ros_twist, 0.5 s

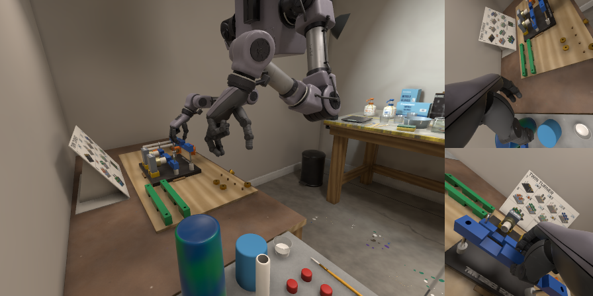R 360 -277 154, 2 0 -100, 100 0 2, 18, tips 14 30 124, 22 63 125, 5 63 125, -12 42 56, -28 40 51. L 450 343 298, 4 38 -93, -52 80 30, 65, tips 15 -7 125, 24 -86 125, 5 -87 125, -11 -40 66, -27 -37 60. Base. Camera 728 750 466, -49 -81 -32, -84 53 -5

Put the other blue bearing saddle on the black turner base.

right_twist: {linear: {x: 0.000, y: -0.001, z: -0.014}, angular: {x: -0.02, y: -0.01, z: 0.00}}
right_gripper: {position: 0.003}
right_thumb: {thumb_x: 0.000, thumb_y: 0.000, thumb_z: 0.000}
right_index: {index_x: 0.000, index_y: 0.000, index_z: 0.000}
right_middle: {middle_x: 0.000, middle_y: 0.000, middle_z: 0.000}
right_ring: {ring_x: 0.000, ring_y: 0.000, ring_z: 0.000}
right_little: {little_x: 0.000, little_y: 0.000, little_z: 0.000}
left_twist: {linear: {x: 0.000, y: 0.000, z: 0.000}, angular: {x: 0.00, y: 0.00, z: 0.00}}
left_gripper: {position: 0.065}
left_thumb: {thumb_x: 0.000, thumb_y: 0.000, thumb_z: 0.000}
left_index: {index_x: 0.000, index_y: 0.000, index_z: 0.000}
left_middle: {middle_x: 0.000, middle_y: 0.000, middle_z: 0.000}
left_ring: {ring_x: 0.000, ring_y: 0.000, ring_z: 0.000}
left_little: {little_x: 0.000, little_y: 0.000, little_z: 0.000}
cmd_vel: {linear: {x: 0.000, y: 0.000}, angular: {z: 0.000}}
